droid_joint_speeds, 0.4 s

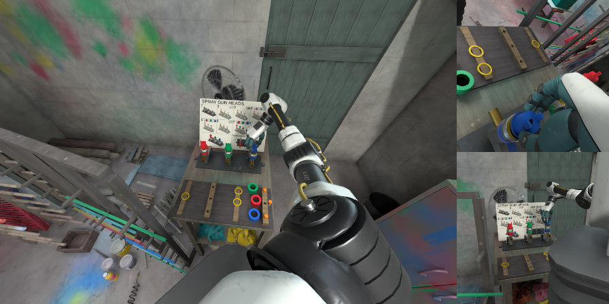R joints 35 51 59 79 -107 -91, 417 -530 983, 0 0 -100, 23 97 0, 23, tips 15 28 124, 24 66 125, 6 65 125, -10 43 56, -22 42 51. Torso joints 433. Base. Head -40 45. Camera 55 -58 1538, 54 -45 -71, -64 -77 0

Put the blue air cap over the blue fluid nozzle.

[0.01, -0.02, -0.05, -0.03, 0.02, -0.04, 0.92, 0.000, 0.000, 0.000, 0.000, 0.000, 0.000, 0.000, 0.000, 0.000, 0.000, 0.000, 0.000, 0.000, 0.000, 0.000, 0.000, 0.000, 0.000, 0.000, 0.00, 0.00]
